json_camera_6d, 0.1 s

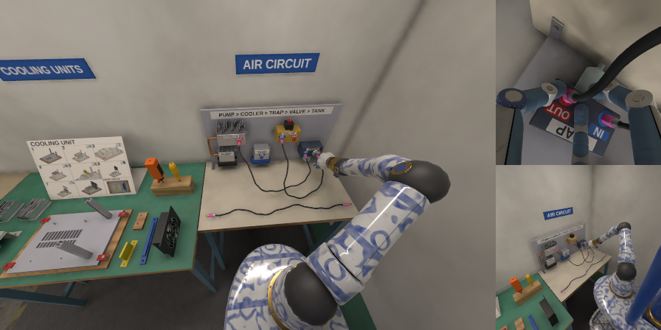R 391 -40 934, -4 -19 98, -99 14 -2, 27, tips 0 -24 146, 18 11 145, -14 12 145. Base. Camera 735, 0 -69 -72
{"arm": {"position": [0.391, -0.040, 0.934], "rotation": [0.131, 0.972, 0.196, -0.991, 0.136, -0.016], "gripper": 0.027, "thumb": [0.000, -0.024, 0.146], "index": [0.018, 0.011, 0.145], "middle": [-0.014, 0.012, 0.145]}, "base": [0.000, 0.000, 0.000]}

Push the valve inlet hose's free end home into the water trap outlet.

{"arm": {"position": [0.392, -0.040, 0.932], "rotation": [0.127, 0.923, 0.363, -0.990, 0.138, -0.004], "gripper": 0.031, "thumb": [0.000, -0.024, 0.146], "index": [0.020, 0.012, 0.146], "middle": [-0.020, 0.012, 0.147]}, "base": [0.000, 0.000, 0.000]}
